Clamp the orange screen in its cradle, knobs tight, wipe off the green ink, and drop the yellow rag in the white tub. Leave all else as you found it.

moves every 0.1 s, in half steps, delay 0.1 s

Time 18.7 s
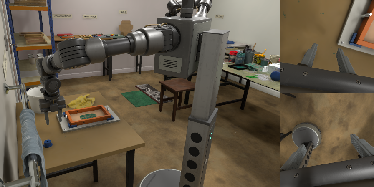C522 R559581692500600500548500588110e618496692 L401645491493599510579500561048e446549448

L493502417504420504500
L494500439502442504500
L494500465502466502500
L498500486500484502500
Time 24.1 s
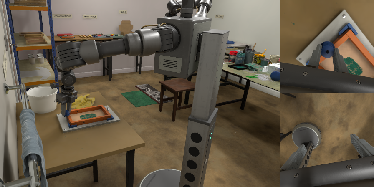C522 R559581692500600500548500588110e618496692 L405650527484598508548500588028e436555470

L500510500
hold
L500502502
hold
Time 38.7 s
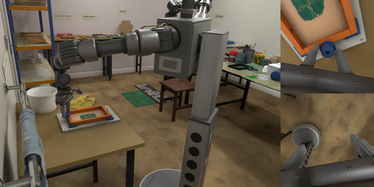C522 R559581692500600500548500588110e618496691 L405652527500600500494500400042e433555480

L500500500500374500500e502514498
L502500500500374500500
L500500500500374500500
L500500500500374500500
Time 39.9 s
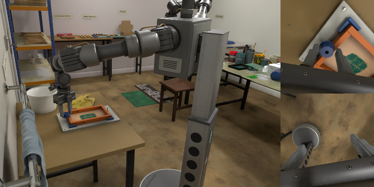C522 R559581692500600500548500588110e618496691 L405652527500600500549500587042e435561479

L500500500500402500500
L500500498500448500500
hold
hold
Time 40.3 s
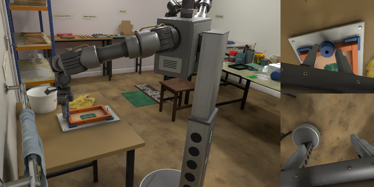C522 R559581692500600500548500588110e618496691 L406652527500600500495500600042e435563479

hold
L500500500500510500460
L500500500500522500460
L500500500500546500460
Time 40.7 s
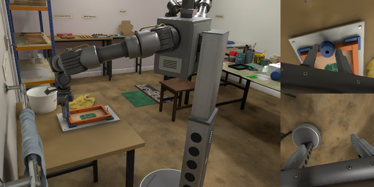C522 R559581692500600500548500588110e618496691 L406652527500600500500500600038e435563479

L500500500500572500469
L500500502500598500500e493480505
L500500502500614500500
L500500502500624500500
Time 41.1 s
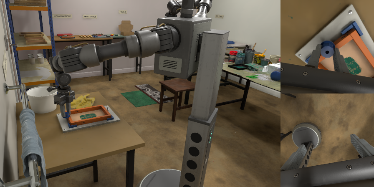C522 R559581692500600500548500588110e618496691 L406652527500600500552500585030e435561479

L500500502500628500500
L502500502500628500500
L502500502500628500500e495478506
L502500502500626500500
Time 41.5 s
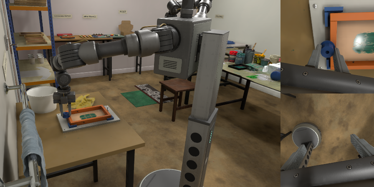C522 R559581692500600500548500588110e618496691 L405652527500600500599500513030e434558480

L502500502500628500500
L502500502500626500500e495478510
L502500502500628500500
L502500502500628500500
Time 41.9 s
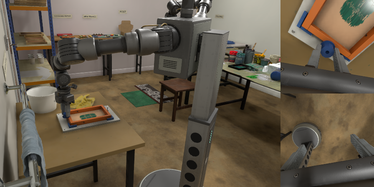C522 R559581692500600500548500588110e618496691 L405652527500600500572500430030e433553481

L502500502500626500500
L502500502500624500500e495478513
L502500502500626500500
L502500502500628500500
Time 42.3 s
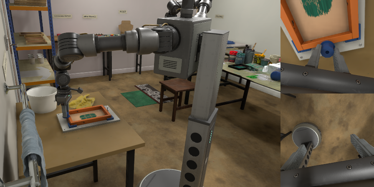C522 R559581692500600500548500588110e618496691 L405652527500600500491500400030e432549483

L502500502500628500500
L502500500500626500500
L502500500500628500500e500496502
L502500500500626500500
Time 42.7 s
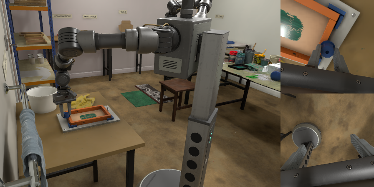C522 R559581692500600500548500588110e618496691 L405652527500600500416500445030e431545486

L502500500500628500500e500502500
L502500500500628500500e500506498
L502500500500628500500
L502500500500626500500
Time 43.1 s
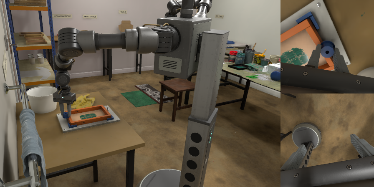C522 R559581692500600500548500588110e618496691 L405652527500600500405500532030e431545486

L500500500500618500500
L500500500500578500500
hold
hold
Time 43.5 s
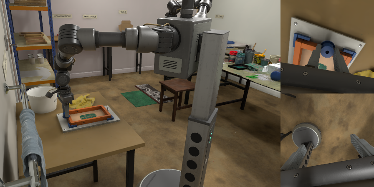C522 R559581692500600500548500588110e618496691 L406652527500600500446500584030e431542488

hold
hold
L500500500500500500518
hold
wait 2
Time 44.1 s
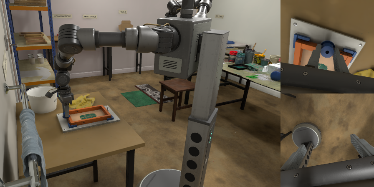C522 R559581692500600500548500588110e618496691 L406652527500600500446500584030e431542488

hold
hold
L500498500
hold
L500488498
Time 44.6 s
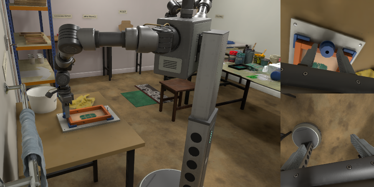C522 R559581692500600500548500588110e618496691 L406652527500600500446500584048e431542488

L501472494
L497462475502486498500
L494462447504462496500
L492474425507436493500
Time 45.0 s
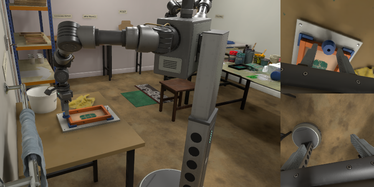C522 R559581692500600500548500588110e618496691 L405647524501600501440500580048e431539484

L491488417509414491500
L491498419513402491500
L488502420515398494500
L486502420515396496500
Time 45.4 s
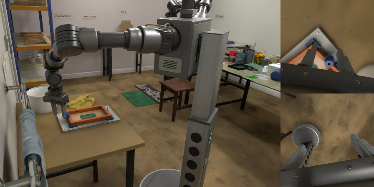C522 R559581692500600500548500588110e618496691 L404644507503599510405500531048e436540466

L486502420514398499500
L485500418514396503500
L485502416513396505500
L483502416513396507500
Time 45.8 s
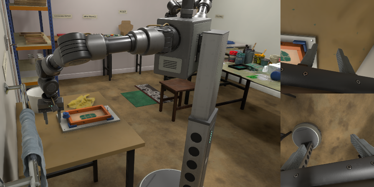C522 R559581692500600500548500588110e618496691 L401645490492598519409500459048e446544446

L481502414513396511500
L481500412509396513500
L483500412507398513500
L483502410504396515500
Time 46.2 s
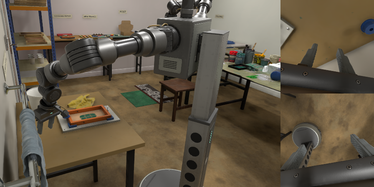C522 R559581692500600500548500588110e618496691 L397645472472595512461500408048e458546433

L486502408500396516500e514498485
L488502408498398516500e500498500
L487500412497404514500e487500513
L492502427495420512500
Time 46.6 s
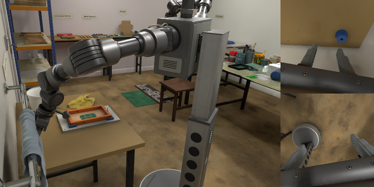C522 R559581692500600500548500588110e618496691 L395645453461591487532501405048e461546429

L496500445495440508500
L499500470496464504500
L499498486
hold
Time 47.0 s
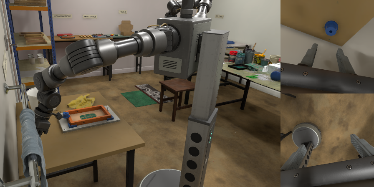C522 R559581692500600500548500588110e618496691 L394645443465589471564500424048e458547432

L500500500
hold
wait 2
L506516505
L511534507
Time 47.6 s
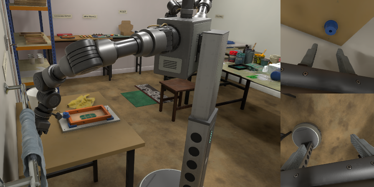C522 R559581692500600500548500588110e618496691 L394645443465589470565500424048e458547433

L511554509
L509564507
L508558505
L504542500
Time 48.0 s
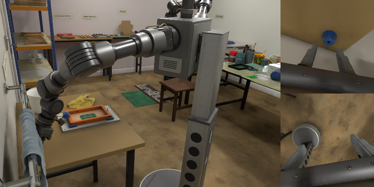C522 R559581692500600500548500588110e618496691 L396655445465589470564500424048e455551436

L502522502
hold
hold
hold
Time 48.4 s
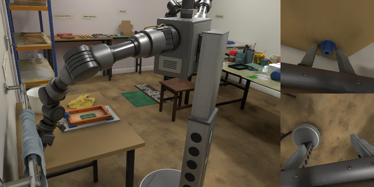C522 R559581692500600500548500588110e618496691 L396661445465589470564500424048e454554438

hold
L498500500500500500460
L500500500500500500460
L500500500500500500460
hold
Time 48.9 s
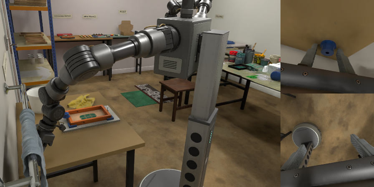C522 R559581692500600500548500588110e618496691 L396661445465589470564500424048e454554438

L500500500500500500466
hold
L500488500
L500468500
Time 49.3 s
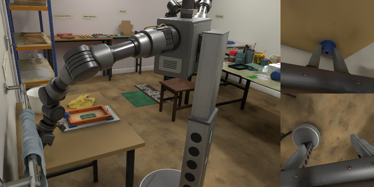C522 R559581692500600500548500588110e618496691 L396661445465589470564500424028e454554438

L505442507
L514420522
L527418545500496500500
L543438571498492500500e485478512
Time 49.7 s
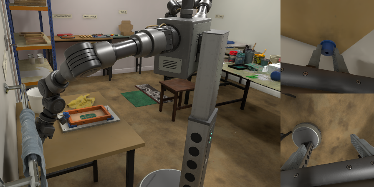C522 R559581692500600500548500588110e618496691 L397650447465589471564500423028e457549434

L553464590498490500500e464486538
L556486598498488500500e451502559
L557498603500488498500e446510575
L561502605500488498500e436498594
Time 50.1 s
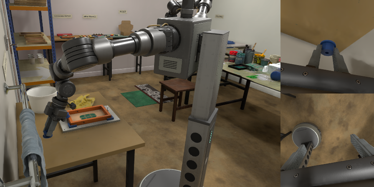C522 R559581692500600500548500587110e618496691 L407641464466589468569500428028e452547439

L563502605500488500500e429480619
L563500603498486500500e429472637
L563500605498486498500e438470652
L561500603500488498500e451464662
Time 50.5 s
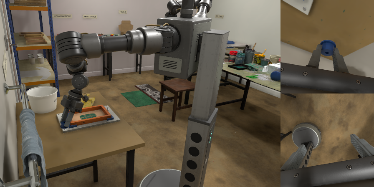C522 R559581692500600500548500588110e618496691 L419641485469589466575501434028e438544461

L562500601500488498500e466466669
L562500601500488500500e482478665
L561500603500488500500e497486659
L562502601500488498500e511496646
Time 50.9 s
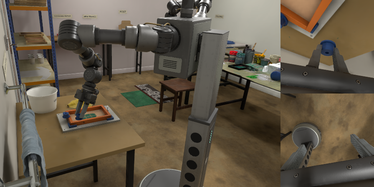C522 R559581692500600500548500588110e618496691 L431641506472589463580501440028e430538494

L562500601500488498500e523490643
L562500601500488498500e534490638
L559498603500488500500
L562502601500488500500e541506609
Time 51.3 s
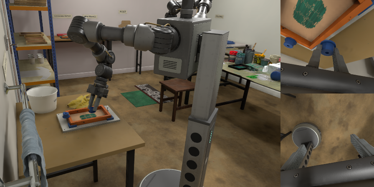C522 R559581692500600500548500588110e618496691 L443641527475589461585500447028e434536524

L560504599500488500500e549498608
L556510594500490498500e554500600
L544518575
L529526547502498500500
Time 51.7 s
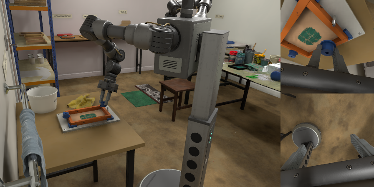C522 R559581692500600500548500588110e618496691 L455642548479588458589500454028e443536547

L512524521
hold
hold
hold
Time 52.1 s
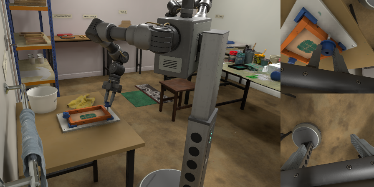C522 R559581692500600500548500588110e618496691 L459646555479589459589500455028e447540553

hold
L500500500
L500504498
L500508498500498498500
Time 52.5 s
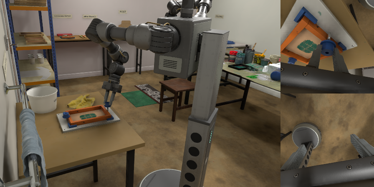C522 R559581692500600500548500588110e618496691 L459646555479589459589500455028e447540553

L500510498
L500512500
L500512500
L502512500
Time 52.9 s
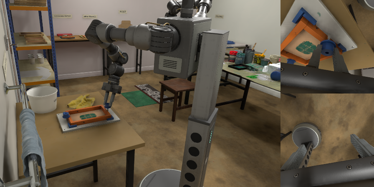C522 R559581692500600500548500588110e618496691 L459648554480589459590500456028e447542552

L500510500
L500510500
hold
hold
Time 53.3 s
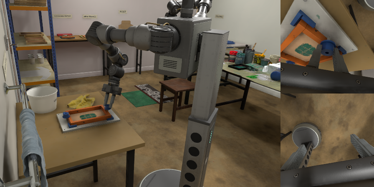C522 R559581692500600500548500588110e618496691 L459651555480589459590500456028e447544553

L500500500
hold
hold
L500500500500500500516
hold
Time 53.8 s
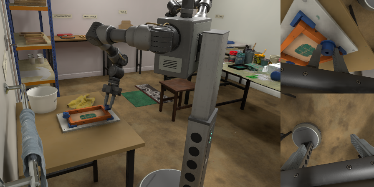C522 R559581692500600500548500588110e618496691 L459651554480589459590500456028e447544553

hold
hold
L502500498504494498500
L502502498511482495500
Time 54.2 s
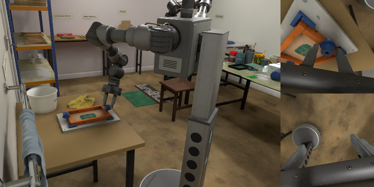C522 R559581692500600500548500588110e618496691 L459651555480589459590500456044e447544553

L502502498523464492500
L504504498535448490500
L502502500545434491500e435518356
L500502502551426495500
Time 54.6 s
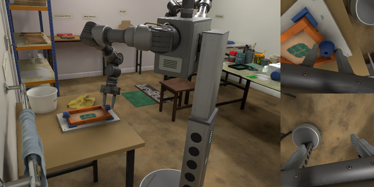C522 R559581693500600500548500588110e618496691 L460652555492595469597501478044e440544540

L498502502546424501500
L498500502530426503500
L500500502514436503500e492510459
L500498502504452500500
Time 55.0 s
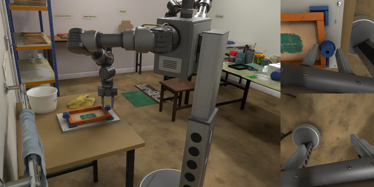C522 R559581692500600500548500588110e618496691 L459652555501600498595500530044e432549514

L500500502502472500500
hold
L500500498500498500500
hold
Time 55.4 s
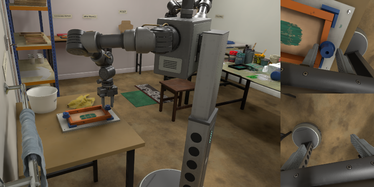C522 R559581693500600500548500587110e618496691 L459652555500600500586500551044e431549512

hold
L502500500500510500460
L500500500500522500460
L500500500500546500460
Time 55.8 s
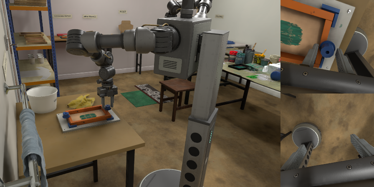C522 R559581692500600500548500588110e618496691 L459652555500600500587500549040e431549512

L500500500500570500500e501488510
L500500500500596500500
L500500500500610500500
L500500500500618500500e501486510
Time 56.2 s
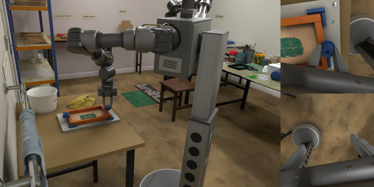C522 R559581692500600500548500588110e618496691 L459652555500600500600500505029e432547513

L500500500500620500500
L502500500500620500500e498502498
L502500500500620498500
L502500500500620498500
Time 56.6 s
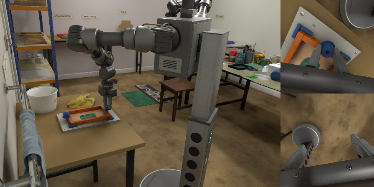C522 R559581692500600500548500588110e618496691 L459652555500600500571500429029e432546515

L502500500500620498500
L502500500500620498500e499504494
L502500498500620498500
L502500498500620498500
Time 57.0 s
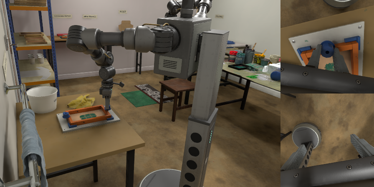C522 R559581692500600500548500588110e618496691 L459652555500600500494500400029e432546515

L502502498500620498500e500500500
L502502498500618498500e500508496
L502502498500620498500
L502502498500620498500
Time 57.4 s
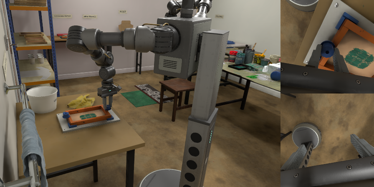C522 R559581692500600500548500587110e618496691 L459652555500600500421500439029e432546514

L500502498500618498500e500506496
L500502498500618500500
L500502498500618500500
L500502498500620498500
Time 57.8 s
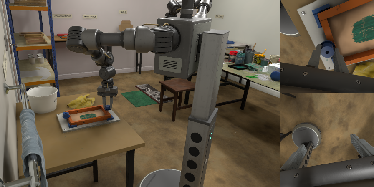C522 R559581692500600500548500588110e618496691 L459652555500600500402500519029e432546514

L500502498500618498500e500506496
L500502498500620500500
L500502498500620500500
L500502498500620500500
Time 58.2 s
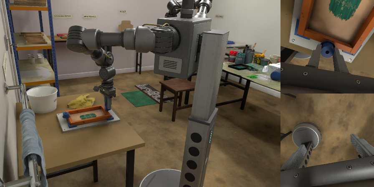C522 R559581692500600500548500588110e618496691 L459652555500600500449500586029e432546514

L500502498500612500500
L498502498498574500500
hold
hold
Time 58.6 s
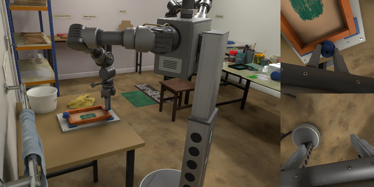C522 R559581692500600500548500588110e618496691 L459652555500600500519500598029e432544516

L500500500500500500500
hold
hold
L500500500500490500513
L500500500500478500500
